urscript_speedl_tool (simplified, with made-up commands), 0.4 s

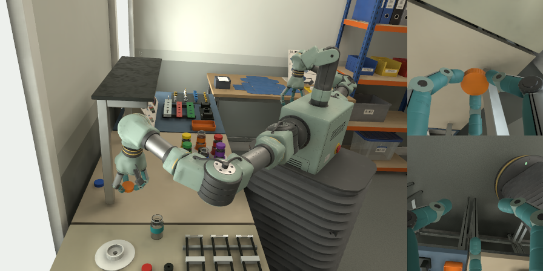R 516 531 1541, 0 100 0, -29 0 -96, 73, tips 0 -44 146, 39 22 146, -38 22 146. L -199 589 799, -16 96 21, -54 9 -84, 32, tips 0 25 146, 22 -13 146, -19 -11 146. Base. Camera 1539, 3 44 90, 100 -7 0

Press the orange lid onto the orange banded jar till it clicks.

right: speedl(in_tool([0.000, -0.001, 0.001, 0.00, 0.00, 0.00]), a=5)
right: rq_move(124)
right: set_thumb([0.000, 0.000, 0.000])
right: set_index([0.000, 0.000, 0.000])
right: set_middle([0.000, 0.000, 0.000])
left: speedl(in_tool([0.038, -0.239, -0.018, 0.01, -0.07, -0.01]), a=5)
left: rq_move(223)
left: set_thumb([0.000, 0.000, 0.000])
left: set_index([0.000, 0.000, 0.000])
left: set_middle([0.001, -0.004, 0.002])
set_base([0.000, 0.000, 0.000])
